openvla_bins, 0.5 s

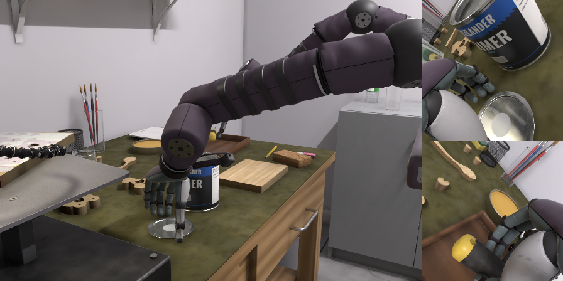R 3 -21 1363, -10 95 30, -99 -12 4, 25, tips 15 21 140, 21 61 140, 4 62 140, -13 60 136, -27 59 121. L -82 174 836, -8 97 25, 34 26 -91, 108, tips 15 18 140, 21 -105 141, 4 -106 141, -13 -101 136, -28 -104 121. Camera 391, 0 -97 -25

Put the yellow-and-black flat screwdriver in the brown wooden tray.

126 152 133 128 128 128 24 128 128 128 128 128 128 128 128 128 128 128 128 128 128 128 130 102 121 128 128 128 255 128 131 127 128 127 128 128 127 128 128 125 128 128 124 126
